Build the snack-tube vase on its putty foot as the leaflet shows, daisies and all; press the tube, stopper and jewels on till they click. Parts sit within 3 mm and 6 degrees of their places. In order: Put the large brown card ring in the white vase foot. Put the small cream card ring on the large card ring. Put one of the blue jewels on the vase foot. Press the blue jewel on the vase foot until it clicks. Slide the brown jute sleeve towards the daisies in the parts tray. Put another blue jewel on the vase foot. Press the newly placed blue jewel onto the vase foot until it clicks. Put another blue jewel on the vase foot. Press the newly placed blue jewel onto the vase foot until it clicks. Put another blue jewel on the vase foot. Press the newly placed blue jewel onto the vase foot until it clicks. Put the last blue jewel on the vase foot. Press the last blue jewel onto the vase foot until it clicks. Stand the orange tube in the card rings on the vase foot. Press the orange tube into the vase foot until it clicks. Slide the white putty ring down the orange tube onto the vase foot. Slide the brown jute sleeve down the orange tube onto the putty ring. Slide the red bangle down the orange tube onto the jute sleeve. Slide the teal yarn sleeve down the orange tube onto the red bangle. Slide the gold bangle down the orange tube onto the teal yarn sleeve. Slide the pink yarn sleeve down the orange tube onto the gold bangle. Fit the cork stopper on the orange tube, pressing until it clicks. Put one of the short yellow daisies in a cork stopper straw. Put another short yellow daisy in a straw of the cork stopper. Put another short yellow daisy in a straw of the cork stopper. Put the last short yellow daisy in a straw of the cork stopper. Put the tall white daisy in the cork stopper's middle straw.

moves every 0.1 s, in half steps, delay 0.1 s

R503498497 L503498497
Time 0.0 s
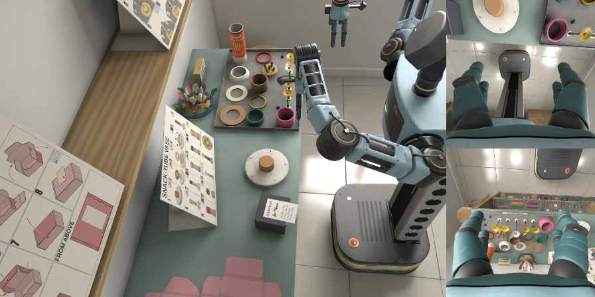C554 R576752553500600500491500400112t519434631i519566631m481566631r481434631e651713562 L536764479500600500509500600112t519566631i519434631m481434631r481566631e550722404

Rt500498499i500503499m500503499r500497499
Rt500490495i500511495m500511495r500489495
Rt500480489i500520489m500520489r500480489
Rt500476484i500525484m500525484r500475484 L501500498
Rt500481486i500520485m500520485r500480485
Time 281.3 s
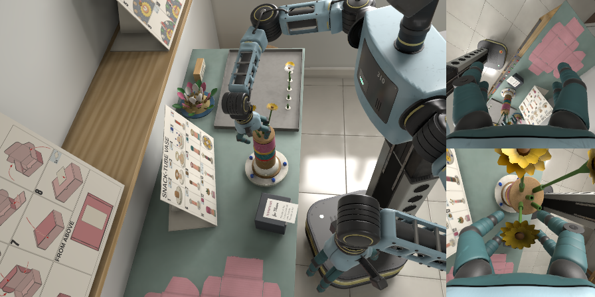C554 R492763447522596518597477507050t519467631i519533631m481532631r481468631e509696507 L535704314500600500411500454112t519566631i519434631m481434631r481566631e604682307

R489442491
R485414484r500499500
R483404483
R488406487
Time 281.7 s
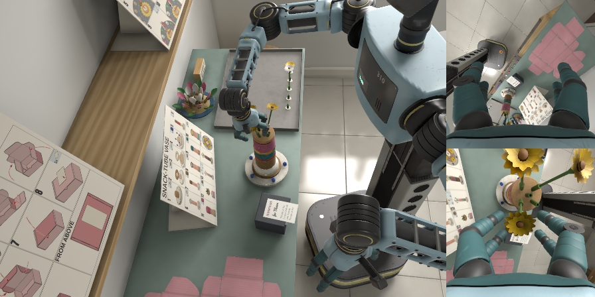C554 R491756445521596518597477506050t519467631i519533631m481533631r481468631e508693506 L535704314500600500411500454112t519566631i519434631m481434631r481566631e604682307

R494418498502502501500
R507442529502514504500
R518464562503530508500
R531484600507548511500
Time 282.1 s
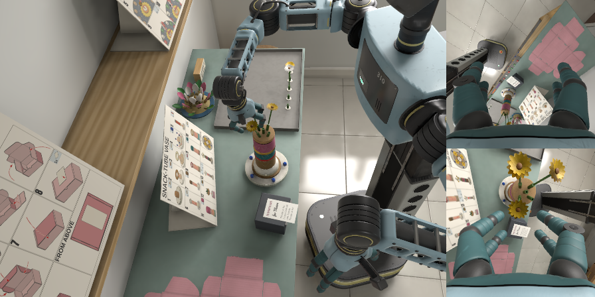C554 R489741445521596518598479502050t519467631i519533631m481533631r481467631e509686509 L535704313500600500411500454112t519566631i519434631m481434631r481566631e604682307

R540496623508560515500
R544506637508566515500
R547510640508570515500
R547514640508570515500
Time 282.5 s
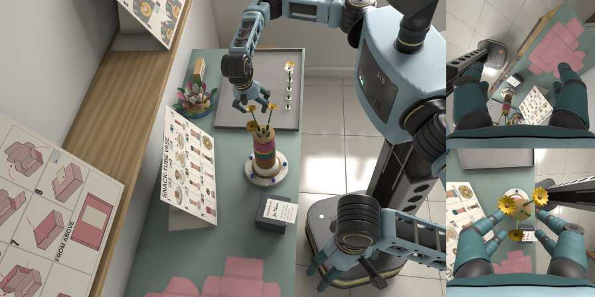C554 R494740462518597515596487474050t519467631i519533631m481533631r481467631e515686524 L535704314500600500411500454112t519566631i519434631m481434631r481566631e604682307

R547516640508570515500
R547518640507570514500
R548516641505572512500
R547516642507572511500
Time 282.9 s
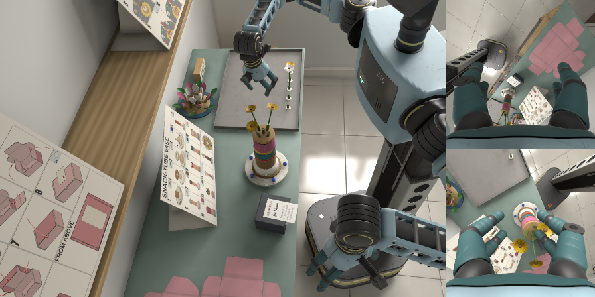C554 R502743488514598512575498434050t519467631i519533631m481533631r481467631e537687549 L535704314500600500411500454112t519566631i519434631m481434631r481566631e604682307

R547516642507572511500
R547516642505572512500
R547516640504572511500
R547516640504572511500e648500521
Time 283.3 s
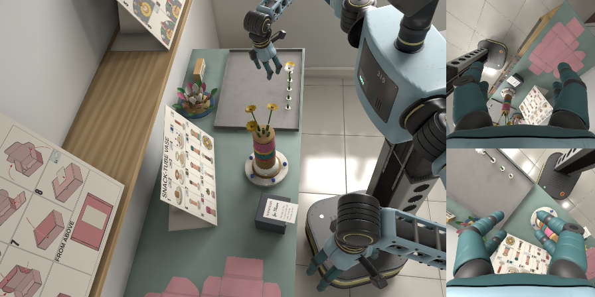C554 R509746511511599509542503409050t519467631i519533631m481533631r481467631e563686559 L535704314500600500411500454112t519566631i519434631m481434631r481566631e603682307

R547516640504572511500e640502509
R547516640504572511500e628502498
R547516640502572510500e616500491
R547516640501572508500e603504480
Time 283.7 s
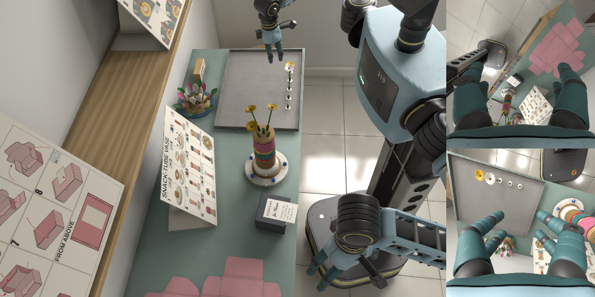C554 R515748532508599506506506400050t519467631i519533631m481533631r481467631e580686560 L535704314500600500411500454112t519566631i519434631m481434631r481566631e603682307

R547516640501570508500
R547522640501570508500
R547530640501570508500
R545546633499568507500e537508487 Le500498500
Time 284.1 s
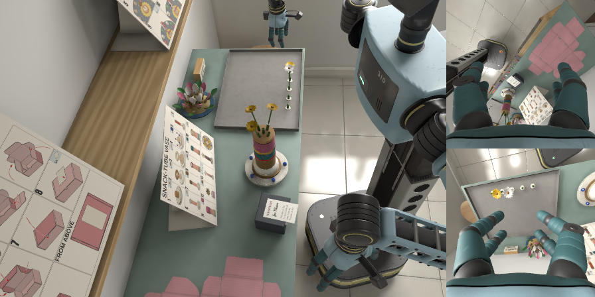C554 R522751554505600503466504406050t519467631i519533631m481533631r481467631e596687557 L535704314500600500411500454112t519566631i519434631m481434631r481566631e603682307

R541564624499564507500e521518491
R535586606500554506500
R529606586502544504500
R522624561500532503500e475522508
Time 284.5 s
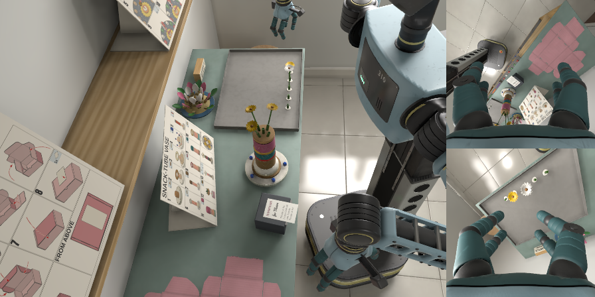C554 R529761575502600500434501425050t519467631i519533631m481533631r481467631e600689556 L535704314500600500411500454112t519566631i519434631m481434631r481566631e603681307

R515634541502520501500e462530510
R507640522502510501500e454530511
R504638511e447530510
R503622505
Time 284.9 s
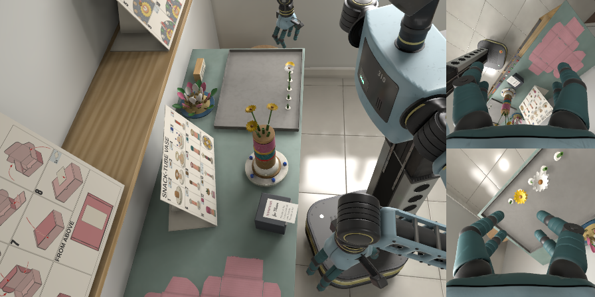C554 R532785583501600499423500436050t519467631i519533631m481533631r481467631e591694558 L535704314500600500411500454112t519566631i519434631m481434631r481566631e603682307

R503598503
R503562503
hold
hold
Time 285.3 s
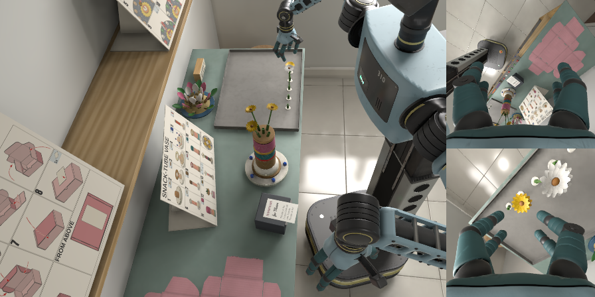C554 R532801584501600499423500436050t519467631i519533631m481533631r481467631e584697559 L535704314500600500411500454112t519566631i519434631m481434631r481566631e603682307

hold
hold
hold
hold
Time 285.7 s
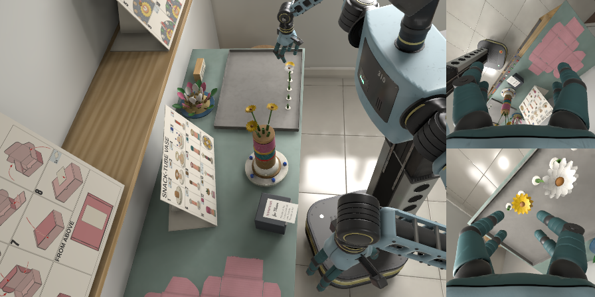C554 R532802584501600500423500436050t519467631i519533631m481533631r481467631e584697559 L535704314500600500411500454112t519566631i519434631m481434631r481566631e603682307

R501500498
R501500496
hold
hold
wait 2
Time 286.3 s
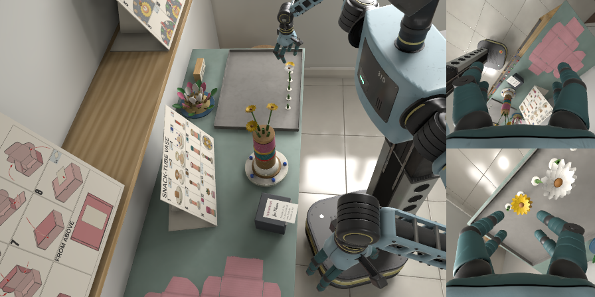C554 R532802583501600500423500436050t519467631i519533631m481533631r481467631e584697559 L535704314500600500411500454112t519566631i519434631m481434631r481566631e603682307

R503514497
R503528497500502503500e451472508
R502550494e397456510
R502566494e361464500
R501574496e359494487
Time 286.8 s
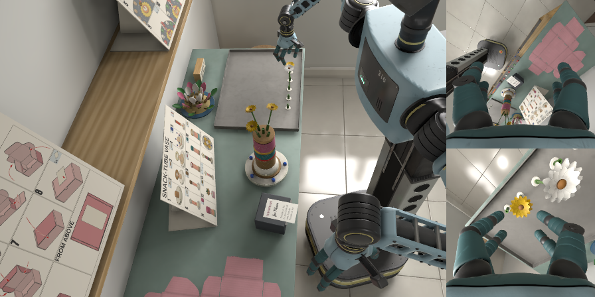C554 R532806583500600500423500436050t519467631i519533631m481533631r481467631e577693560 L535704314500600500411500454112t519566631i519434631m481434631r481566631e603682307

R501574498e379524476
R503564500e411538474
R503550500e444542479
R503532500
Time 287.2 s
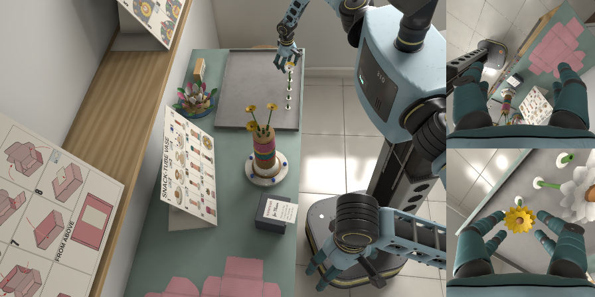C554 R532818583500600500423500436050t519467631i519533631m481533631r481467631e556694557 L534704314500600500411500454112t519566631i519434631m481434631r481566631e603682307

R504516498
hold
Rt500501499i500499500m500499500r500501500
Rt500505499i500495500m500495500r500505500
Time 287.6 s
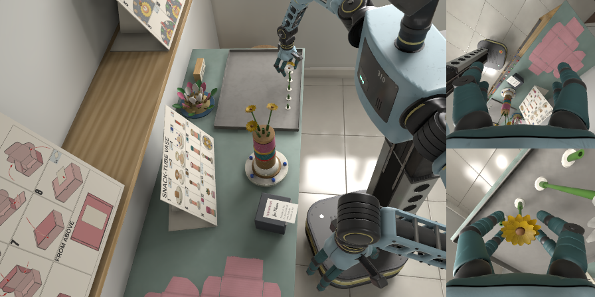C554 R532822583499600500423500437050t519467631i519533631m481533631r481467631e552698555 L535704314500600500411500454112t519566631i519434631m481434631r481566631e603682307

Rt500505500
Rt500505500i500495500m500495500
Rt500504500i500495500m500495500r500504500
Rt500504500i500495500m500495500r500504500
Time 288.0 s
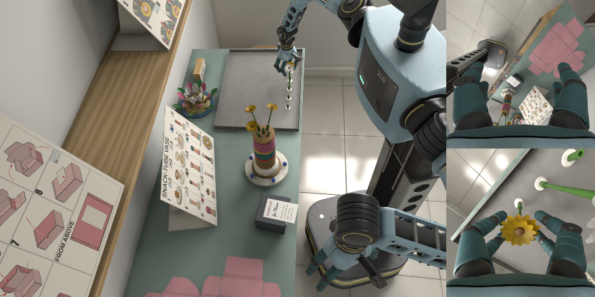C554 R532822583499600500423500437040t519472631i519528631m481528631r481471631e552698555 L535704314500600500411500454112t519566631i519434631m481434631r481566631e603682307

Rt500504500i500495500m500495500r500504500
Rt500504500i500495500m500495500r500504500
Rt500504500i500495500m500496500r500504500
Rt500504500i500496500m500496500r500504500
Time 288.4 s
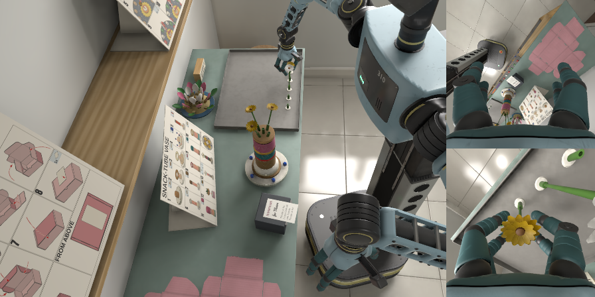C554 R532822583499600500423500437031t519477631i519523631m481523631r481475631e552698555 L535704314500600500411500454112t519566631i519434631m481434631r481566631e603682307

Rt500504500i500496500m500496500r500504500
Rt500504500i500496500m500496500r500504500
Rt500504500i500496500m500496500r500504500
Rt500504500i500496500m500496500r500504500
Rt500504500i500496500m500496500r500504500
Rt500504500i500496500m500496500r500504500
Rt500504500i500496500m500496500r500499500
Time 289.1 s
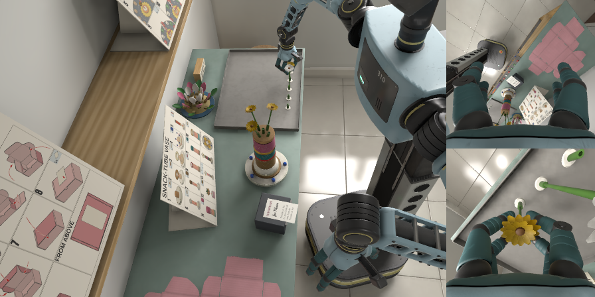C554 R532822583499600500423500437011t519487631i519514631m481514631r481485631e552698555 L535704314500600500411500454112t519566631i519434631m481434631r481566631e603682307

Rt500504500i500496500m500496500
Rt500504500i500496500m500501500
Rt500504500i500496500
Rt500504500i500501500
Rt500501500i500499500m500500501
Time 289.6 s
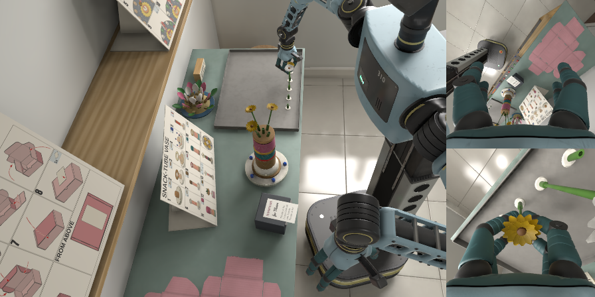C554 R532822583499600500423500437004t519491631i519510631m481513631r481482631e552698555 L535704314500600500411500454112t519566631i519434631m481434631r481566631e603682307

Ri500496498m500496499r500503499
hold
Rt500501500m500496499
Rt500502499i500497499r500502500
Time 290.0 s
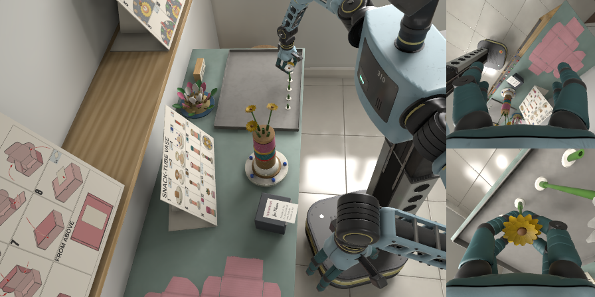C554 R532822583499600500423500437003t519491631i519509630m481511630r481484630e552698555 L535704314500600500411500454112t519566631i519434631m481434631r481566631e603682307

hold
hold
R503476500
R503450500498500499500
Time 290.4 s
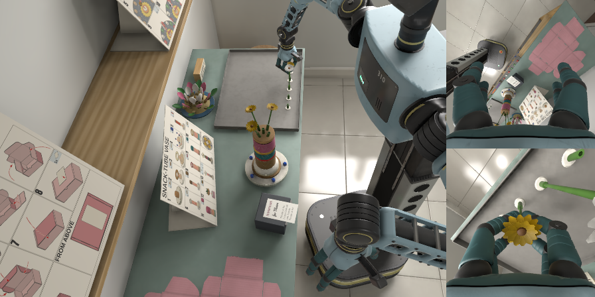C554 R532822583499600500423500437002t519491631i519510631m481509630r481486630e552698555 L535704314500600500411500454112t519566631i519434631m481434631r481566631e603682307

R503416497e591444533
R504392495e613434528 Le500502500
R502368501502500501500
R499354504
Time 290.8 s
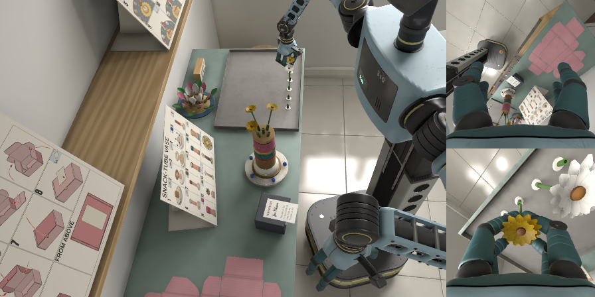C554 R532811582500600499422499437002t519491631i519510631m481509630r481486630e564690559 L535704314500600500411500454112t519566631i519434631m481434631r481566631e603682307

R493350496504492501500
R486356483502482501500
R474368459503466503500e570448486
R462382436503452503500e551458486
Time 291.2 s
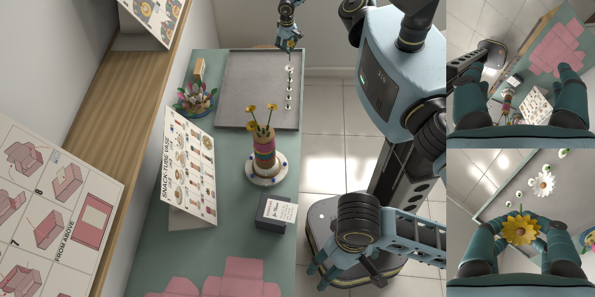C554 R531784580499600501426500432002t519491631i519510631m481509630r481486630e584676559 L535704314500600500411500454112t519566631i519434631m481434631r481566631e603682307

R449400415506438502500e529474491
R441414400506428502500
R436428390506422502500
R433438385507418501500
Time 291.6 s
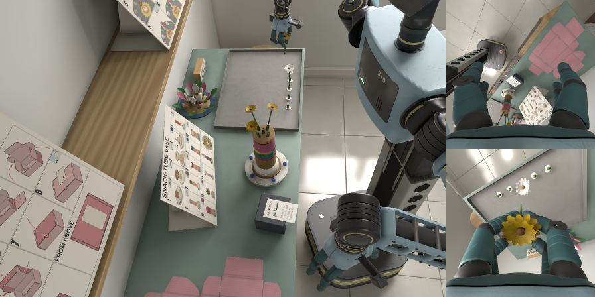C554 R523769569497600503449501414002t519491631i519510631m481509630r481486630e588673558 L535704314500600500411500454112t519566631i519434631m481434631r481566631e603682307

R432446382507416501500
R432448379510414501500
R438448379510414501500
R443448375510412501500e438530508
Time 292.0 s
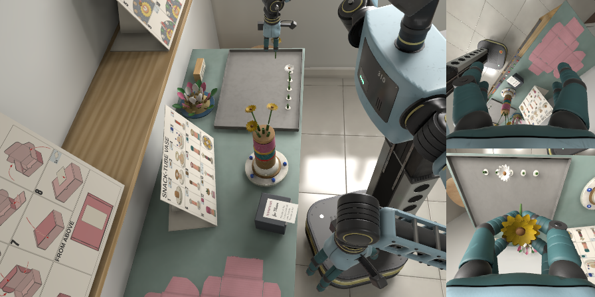C554 R512759549495600506494506400002t519491631i519510631m481509630r481486630e583673559 L535704314500600500411500454112t519566631i519434631m481434631r481566631e603682307

R453448373511412499500e435540508
R460448371511410499500e422542502
R470446369513410498500
R478446368514410496500
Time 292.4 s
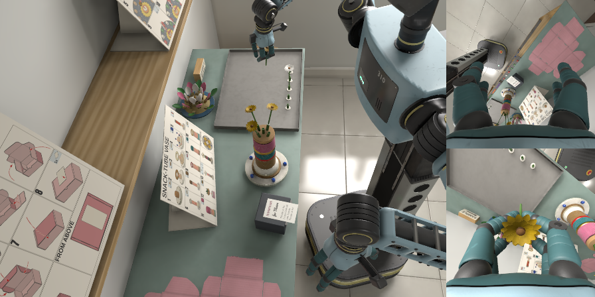C554 R503751528491599509544512411002t519491631i519510631m481509630r481486630e572679560 L535704314500600500411500454112t519566631i519434631m481434631r481566631e603682307

R488446366515412497500
R496448366517412496500
R506448363515412495500
R513448364516414493500
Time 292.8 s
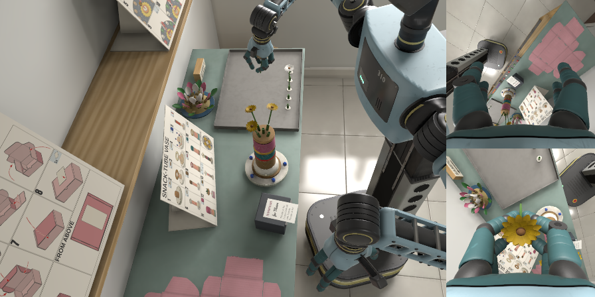C554 R499742506488598513582517446002t519491631i519510631m481509630r481486630e556685557 L535704314500600500411500454112t519566631i519434631m481434631r481566631e603682307

R523448365516414493500
R530450366518416491500e369524410
R536452365518416491500e374498395
R539456365521416491500e380468382
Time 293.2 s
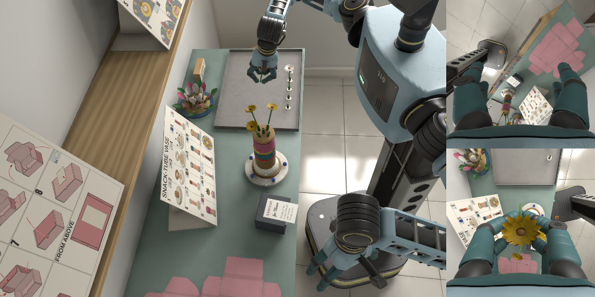C554 R502733483484598515598517494002t519491631i519510631m481509630r481486630e534692546 L535704314500600500411500454112t519566631i519434631m481434631r481566631e603682307

R540468366521416491500e395444374 Le498502499
R542488368522418490500e413428368
R537524379520424488500e434432370
R533560397516434490500e455440383
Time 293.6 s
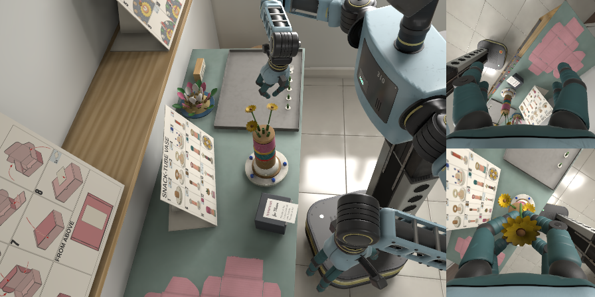C554 R508727461481596519590510543002t519491631i519510631m481509630r481486630e516685526 L535704314500600500411500454112t519566631i519434631m481434631r481566631e603682307

R524596426512452492500e470472409
R516618456507470495500e480508441
R510616479501484496500
R505600494
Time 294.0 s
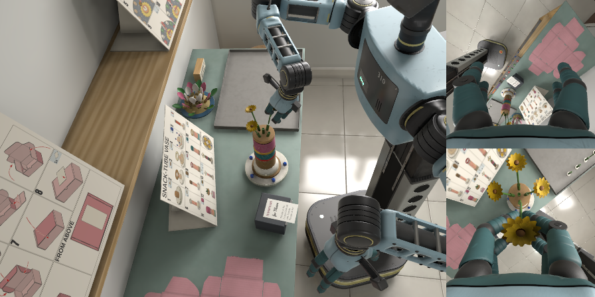C554 R512741446479595522573500569002t519491631i519510631m481509630r481486630e509679508 L535704313500600500411500454112t519566631i519434631m481434631r481566631e603682307

R503564500
R503534503497500500500
hold
hold
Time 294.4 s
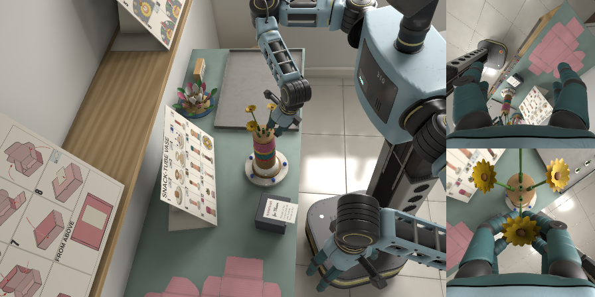C554 R512753445479595521570499571002t519491631i519510631m481509630r481486630e508684506 L535704314500600500411500454112t519566631i519434631m481434631r481566631e603682307

hold
hold
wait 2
R500500506
hold
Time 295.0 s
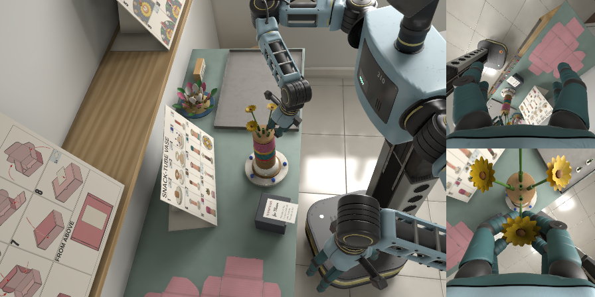C554 R512754445479596521570500571002t519491631i519510631m481509630r481486630e508685506 L535704314500600500411500454112t519566631i519434631m481434631r481566631e603682307

hold
R502498504
hold
hold
R496506507496500499500
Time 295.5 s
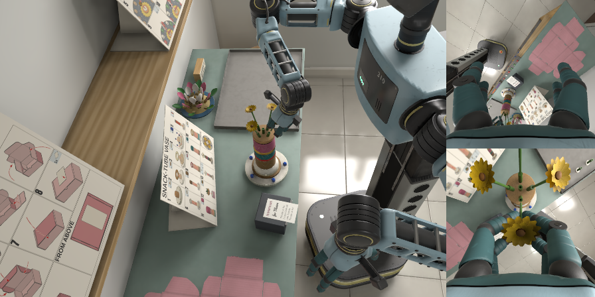C554 R512754445479596521570500571002t519491631i519510631m481509630r481486630e508685507 L535704314500600500411500454112t519566631i519434631m481434631r481566631e603682307

R492512512493500496500
R491516513493500496500
R494516513495500496500
R497518510
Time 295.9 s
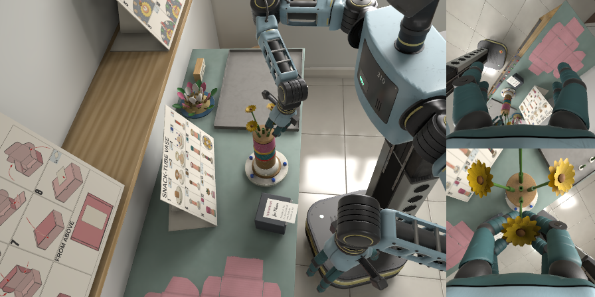C554 R511756446481597518570501571002t519491631i519510631m481509630r481486630e509685510 L535704314500600500411500454112t519566631i519434631m481434631r481566631e603682307

R496520507498500499500
R496524507
R495528509
R495528509
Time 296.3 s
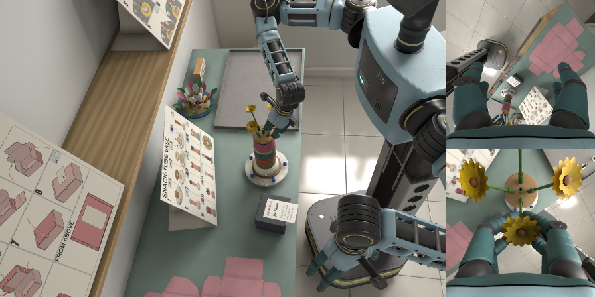C554 R510759447482597517570500571002t519491631i519510631m481509630r481486630e509687511 L535704313500600500411500454112t519566631i519434631m481434631r481566631e603682307

R495524509
R499516507
hold
hold
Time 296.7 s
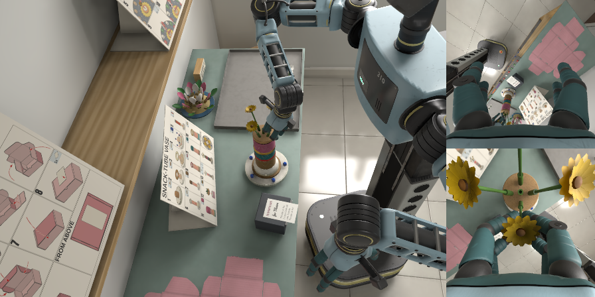C554 R509763448482597517570501571002t519491631i519510631m481509630r481486630e510689512 L535704314500600500411500454112t519566631i519434631m481434631r481566631e603682307

hold
hold
hold
Ri500499500
Rt500499500i500501500
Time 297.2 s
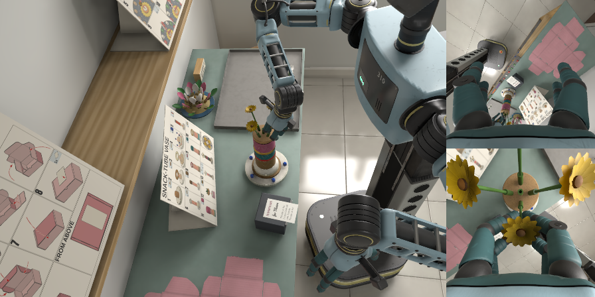C554 R509763448482597517570501571002t519491631i519510631m481509630r481486630e510689512 L535704314500600500411500454112t519566631i519434631m481434631r481566631e603682307

Rt500498500i500502500m500502500r500498500
Rt500495500i500504500m500505500r500495500
Rt500488500i500511500m500511500r500489500
Rt500478500i500521500m500522501r500479501
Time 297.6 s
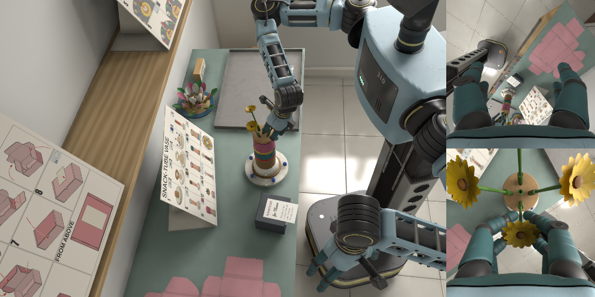C554 R509763448482597517570501571008t519488631i519512631m481512630r481483630e510689512 L535704314500600500411500454112t519566631i519434631m481434631r481566631e603682307

Rr500484501
Rr500491500
Ri500506500m500507500r500498500
Ri500503500
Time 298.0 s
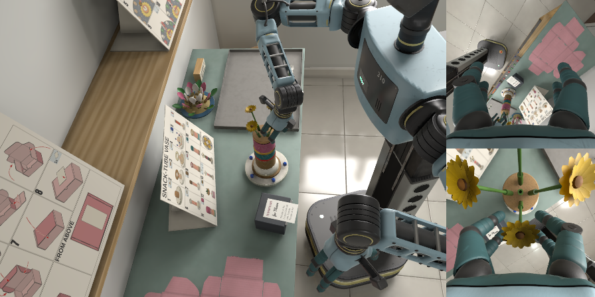C554 R509763448482597517570501571047t519468631i519531631m481531631r481467631e510689512 L535704314500600500411500454112t519566631i519434631m481434631r481566631e603682307

hold
hold
R507474498
R513446490
R519420484
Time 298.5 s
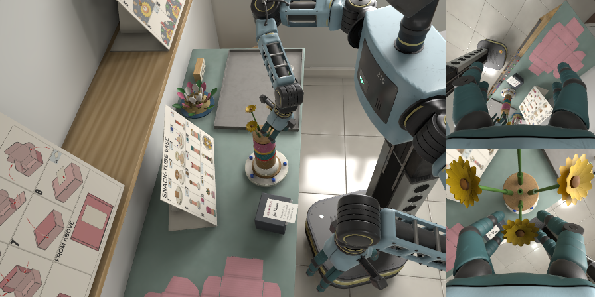C554 R509761448482597517570501571049t519467631i519533631m481533631r481467631e510689512 L535704314500600500411500454112t519566631i519434631m481434631r481566631e603682307

R521410484
R519414487
R511424496500502500500
R499444523496512499500e511472530
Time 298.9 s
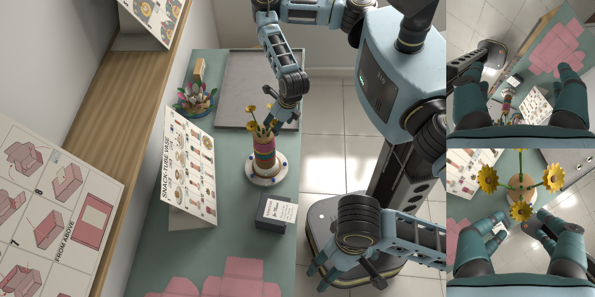C554 R512747445481597517570501571049t519467631i519533631m481533631r481467631e509683510 L535704313500600500411500454112t519566631i519434631m481434631r481566631e603682307

R484460552490526499500e525480566
R470474587484542500500
R461482611480554499500
R458488627477562499500
